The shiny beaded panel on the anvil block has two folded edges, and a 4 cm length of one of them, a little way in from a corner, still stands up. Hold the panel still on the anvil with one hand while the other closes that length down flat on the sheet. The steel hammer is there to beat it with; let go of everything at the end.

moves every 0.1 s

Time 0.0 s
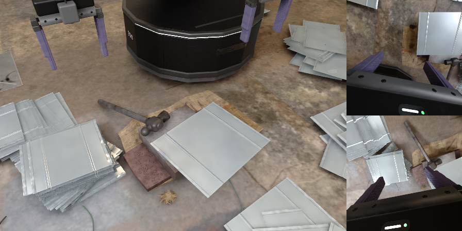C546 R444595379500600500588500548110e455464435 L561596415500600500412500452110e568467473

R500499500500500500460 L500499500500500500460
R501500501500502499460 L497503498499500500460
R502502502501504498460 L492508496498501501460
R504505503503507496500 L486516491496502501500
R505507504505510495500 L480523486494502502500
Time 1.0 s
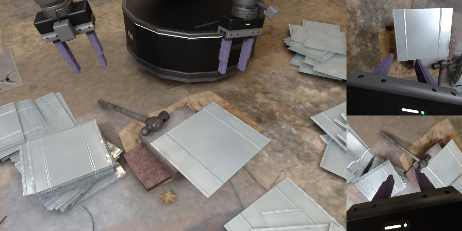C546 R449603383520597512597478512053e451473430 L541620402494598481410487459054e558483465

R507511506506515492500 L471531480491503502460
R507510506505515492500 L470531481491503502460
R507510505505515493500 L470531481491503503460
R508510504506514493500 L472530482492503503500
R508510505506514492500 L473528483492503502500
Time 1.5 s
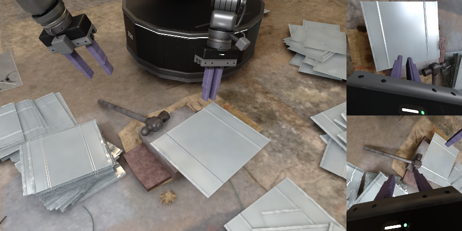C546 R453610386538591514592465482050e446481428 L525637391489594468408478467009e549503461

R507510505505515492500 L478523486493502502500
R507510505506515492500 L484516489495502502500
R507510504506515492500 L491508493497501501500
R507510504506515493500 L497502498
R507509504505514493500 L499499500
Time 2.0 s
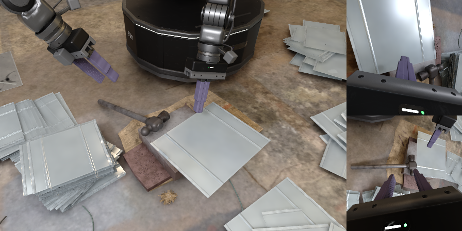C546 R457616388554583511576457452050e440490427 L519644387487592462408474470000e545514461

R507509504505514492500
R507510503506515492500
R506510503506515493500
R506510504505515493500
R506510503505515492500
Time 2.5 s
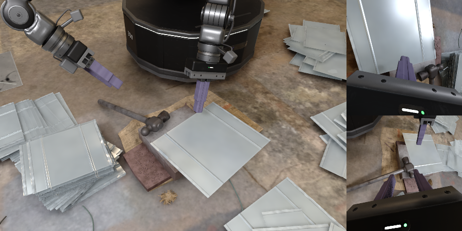C546 R461622390568573502552454428050e435499429 L519644387487592462408474470000e545514461

R507509503506515492500
R506509503506515493500
R506510503506515493500
R506510503505515492500
R505509503505515492500
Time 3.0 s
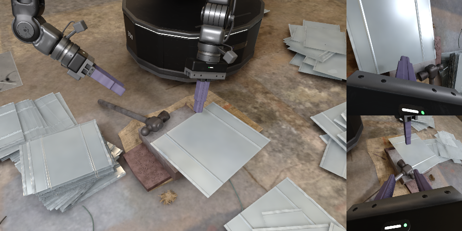C546 R464627391576564490525457413050e430508432 L519644387487592462408474470000e545514461

R505510503506515493500
R506510503506515493500
R505510502506515493500
R505510502505514492500
R505510503505514492500
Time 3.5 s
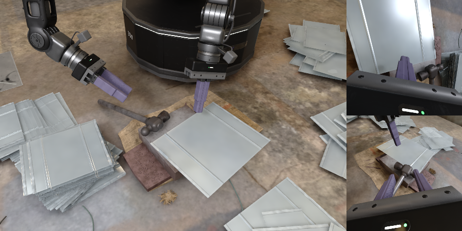C546 R467634393580553473490468406050e425517436 L519644387487592462408474470000e545514461

R504510503506515493500
R505509502506515493500
R505510502506515493500
R504510502506515493500
R504510502505515492500
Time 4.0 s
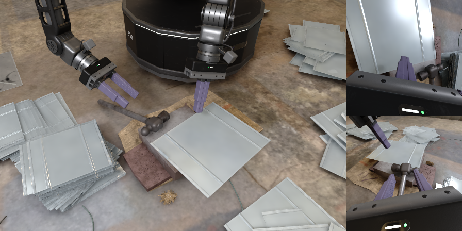C546 R470640394577546456459483410050e422525442 L519644387487592462408474470000e545514461

R504510503505515492500
R503510503506514493500
R503509502505514494500
R503508502504511495500
R502505502503508496500
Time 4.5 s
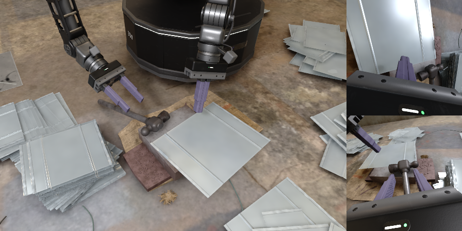C546 R472646395570542442437498422050e419533449 L519644387487592462408474470000e545514461

R501502500502505498500
hold
hold
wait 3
R501498501
hold
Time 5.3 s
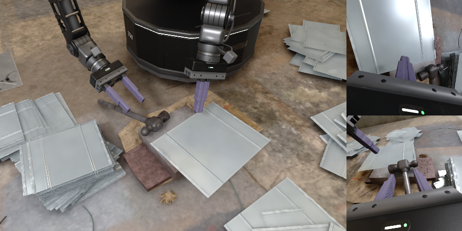C546 R472646395569542441435499424050e419534450 L519644387487592462408474470000e545514461

hold
R500500500
R501504499 L500504500
R502510498 L500511500
R504517497 L501519501
R505521497 L500523500
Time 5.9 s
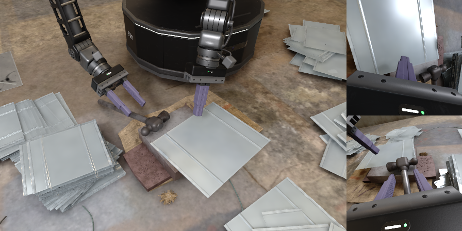C546 R473651394569542441435499424050e421539450 L519649387487592462408474470000e545520461

R505522496 L500523500
R505520496500500500500 L500519500
R504516497 L500514500
R502512498 L500510500
R502509498 L501508501499500500500
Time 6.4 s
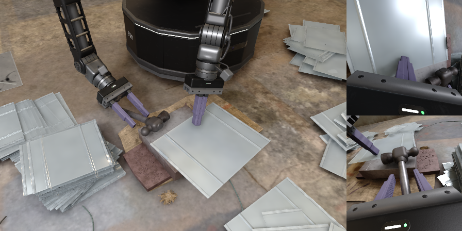C546 R475661392569542441435500424050e426550449 L519658387487591462408474470000e546530463

R501506499 L501509502
R500503500
hold
hold
R500499500500500500460
R500499500500500500460
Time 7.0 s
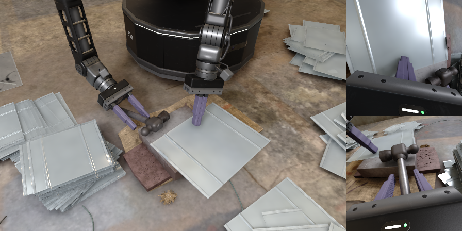C546 R475663392569542441435500424050e428552449 L519658387486591461408474470000e546530463

R500499500500500500460
R500499500500500500460
R500499500500500500463
hold
hold
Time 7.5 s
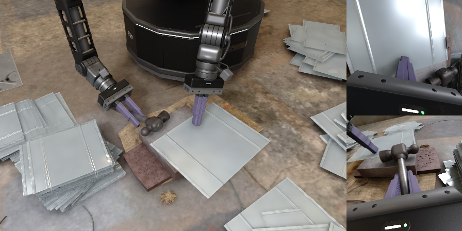C546 R476663392569542441435500424021e428552449 L519658387486591461408474470000e546530463

hold
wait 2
R500492498499500502500
R500484496497500504500
R500471492494500506500
R501462490492500508500
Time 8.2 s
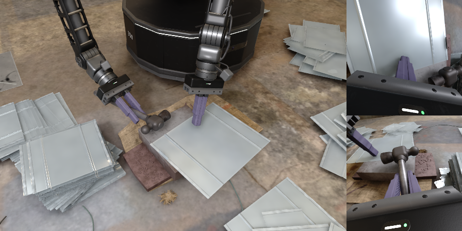C546 R475655390565546439436490424021e423544449 L519658386486591461408474470000e546530463

R501463487490501510500
R502469486488500511500
R501476486488500511500
R501481486488501512500
R501485487488501513500
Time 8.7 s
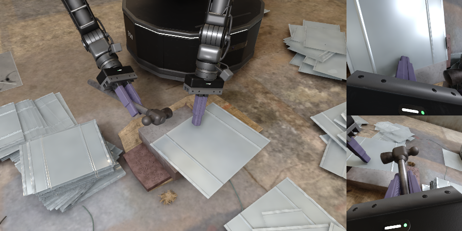C546 R476642382552548429441460430021e416533455 L519658386486591461408474470000e546530463

R502485487487500513500
R502485487487500513500
R501485487488501513500e498509512
R501485486488500513500e500509508
R502484487488500513500
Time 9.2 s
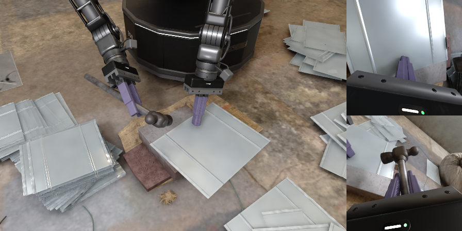C546 R476636375540544420454434441021e414536462 L519658386486591461408474470000e546530463

R502484487488500513500
R502485487488500513500
R502484486487500513500
R502484487488501513500
R502484488488501513500
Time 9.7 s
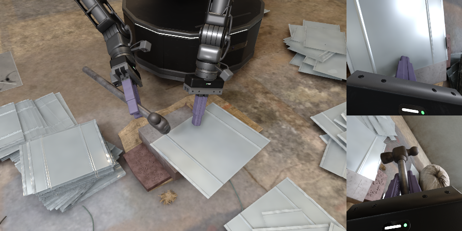C546 R477628367526534410477411460021e416538459 L519658386486591461408474470000e546530463

R503484487488500513500e505509496
R501485488489500513500e505510497
R501485489490500511500
R502488492492500508500
R501491494494500505500
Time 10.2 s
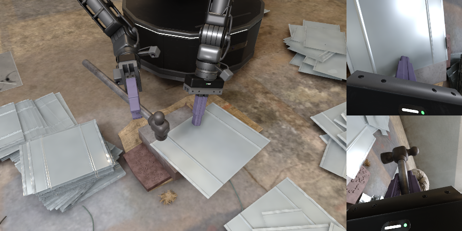C546 R478622361520524405498403476021e418541456 L519658386486591461408474470000e546530463

R501495498496500502500
hold
hold
R500497500499500498500
hold
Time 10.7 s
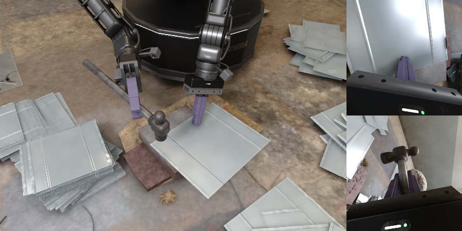C546 R478621360520522404499403477021e419542456 L519658386486591461408474470000e546530463

hold
R500482496495499495500
R502481494494497494500
R506552499510495511500e513514486
R508609506523494525500e529528471
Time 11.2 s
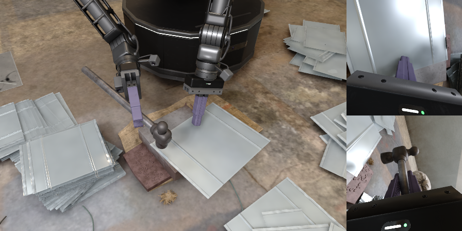C546 R479628359523526406504404474021e421543453 L519658386486591461408474470000e546530463

R503519503503499503500e505506496
R496419500483503480500e477480525
R497482499498500497500e494492503
R506581506518495518500e522518477
R503516503503499503500e504506498
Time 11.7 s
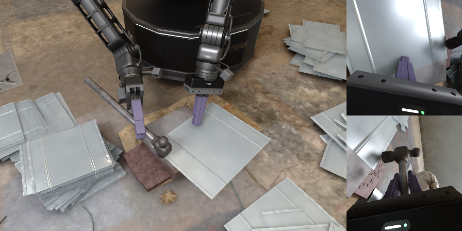C546 R479641359521536409514407466023e425547449 L519658386486591461408474470000e546530463

R497418499483503481500e477480525
R498482499497500496500e494494505
R506581506518495518500e522520477
R503516503502499503500e504506497
R497417499482503481500e478481525
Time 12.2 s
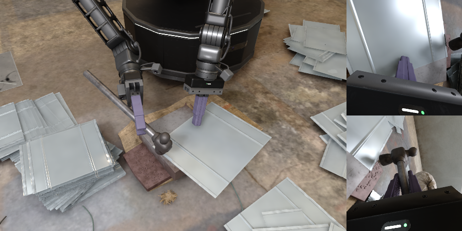C546 R479631360523528407505404473021e423547451 L519658386487591461408474470000e546530463

R498481499497501497500e495494505
R506581506518495518500e522519477
R502516503503499502500e504506497
R496416499482504480500e477480525
R498480499496501497500e494494505
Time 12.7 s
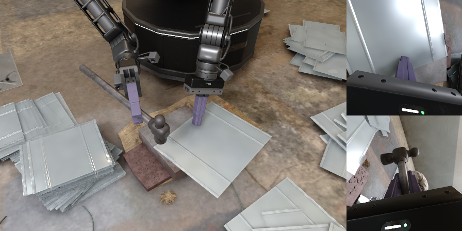C546 R478622358522521405500402479021e420544455 L519658386487591461408474470000e546530463

R506580506518495518500e522519478
R502515503503498503500e503505499
R496404499480504478500e475478528
R493405496480505479500e478478524
R498461499491501491500e493492509
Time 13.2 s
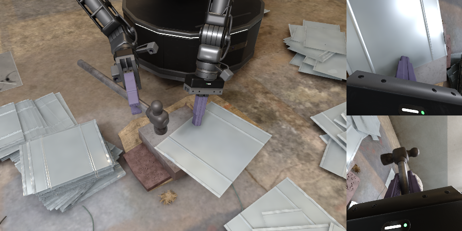C546 R478614359523513404492402484021e418541457 L519658386487591461408474470000e546530463

R500492500e499499502
Re499500502
hold
R501509501502499502500
R506573501515496515500e517517480
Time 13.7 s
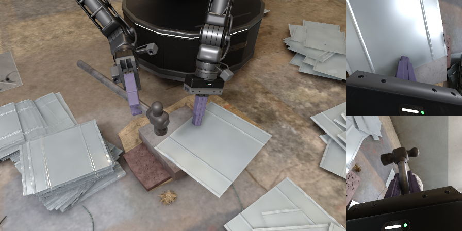C546 R478620358523519405497402480021e418541457 L519658386487591461408474470000e546530463

R509616502523493524500e532531468
R504518499502498502500e506508496
R496414498482503479500e478481524
R498480499497500496500e494494504
R506581506518495518500e522519478
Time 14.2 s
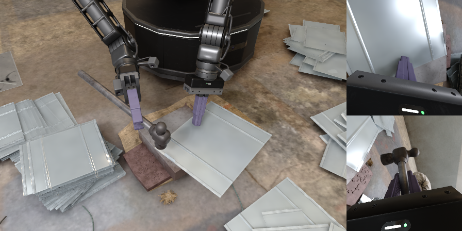C546 R480636358524531408508405470021e421545453 L519658386487591461408474470000e546530463

R503516503503499502500e504506497
R496414498482504480500e478481524
R498479499495501496500e495496505
R506581505517495518500e522520478
R503516502503499503500e504506498
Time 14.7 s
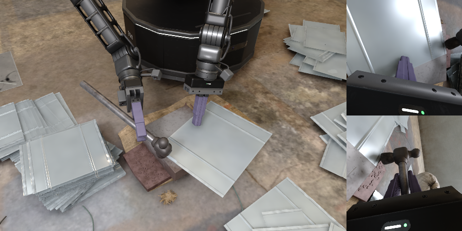C546 R480641357523535409512406467022e425549450 L519658386487591461408474470000e546530463

R495413498482504480500e478480524
R498480499496500496500e495495505
R506582506517495518500e522520479
R503516503502499503500e504506498
R495412498481504480500e477480524
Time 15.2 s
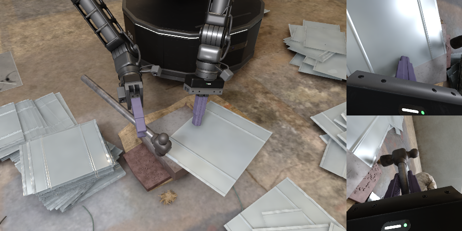C546 R480637358524531408509405470021e424548452 L519658386487591461408474470000e546530463

R497479499496501496500e493493506
R506581506518495518500e521519479
R503515503503499503500e503505498
R494400497479505477500e475477527
R492401494479504478500e478477523
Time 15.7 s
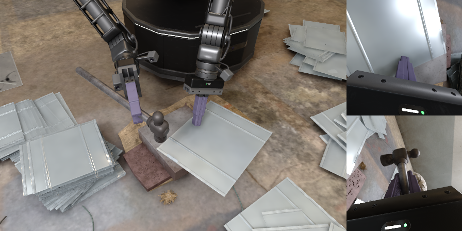C546 R479622357524519405497402480021e420544456 L519658386487591461408474470000e546530463

R498462499e493493509
R500492500497501498500
R500496500
R500496501499500499500
hold
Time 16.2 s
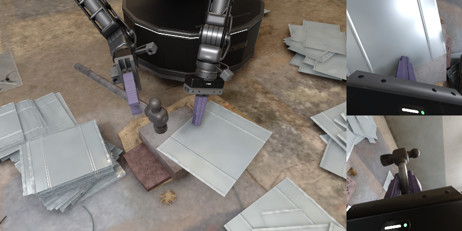C546 R478613357524510404489401487021e418543458 L519658386487591461408474470000e546530463

R502498500
R513500497497500497500
R524514495498498499500
R522577500512495515500
R512617507523494528500e532529475
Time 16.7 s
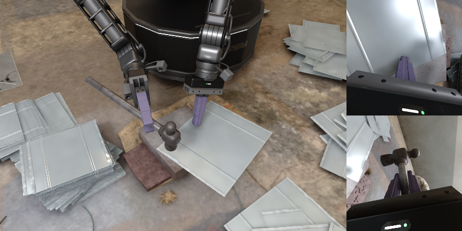C546 R486628355526519405499402480021e425550452 L519658386486591461408474470000e546530463

R502519504504499504500e504506499
R500496502499500498500 L500499500500500500510
R498511498503499505500 L501499500500500500505
hold
L501501501
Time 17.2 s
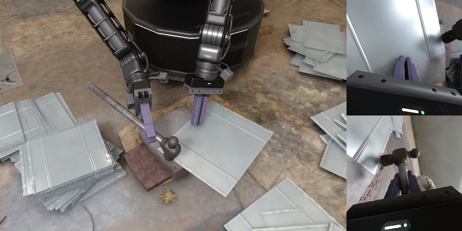C546 R486641356525528407510404474021e429554450 L519657386487591461408474470001e546529463

hold
hold
R501489500498500498500 L499502501
R502474498496501494500 L499505501
R502459495493503490500 L499507502
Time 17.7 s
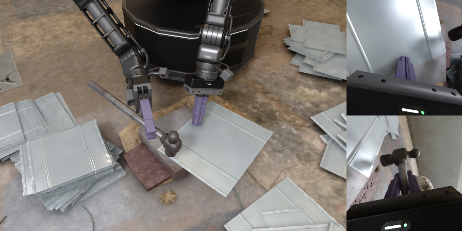C546 R487634356526524406504403476021e427552450 L519658386487591461408474470000e546530463

R502454495491503488500 L500510502
R503456496491503488500e492496509
R503462497493503490500e493497509 L500510503
R501473497495502494500e496497505
R500488498497500497500e499499501
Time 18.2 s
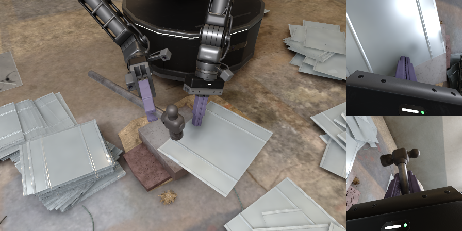C546 R488615354524509403487402488021e423549454 L519658386487591461408474470000e546530463

Re500501500
hold
R500500501500500500500
R501551505510497513500
R501618512523494529500e528524479
